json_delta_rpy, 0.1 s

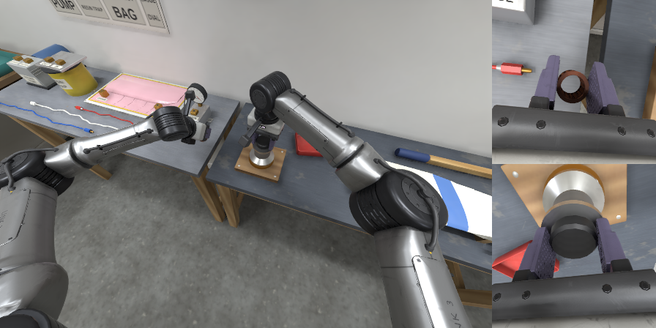R 579 98 121, 1 0 -100, 9 100 0, 48. L 574 326 82, 63 0 -78, 0 -100 0, 33. Base. Head 21 57. Camera 225 24 540, 50 19 -84, 36 -93 0

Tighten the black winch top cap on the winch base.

{"right": {"position": {"x": 0.1, "y": -0.5, "z": -0.1}, "rotation": {"roll": 0.1, "pitch": 0.0, "yaw": -11.2}, "grip": 0.41}, "left": {"grip": 0.00}}
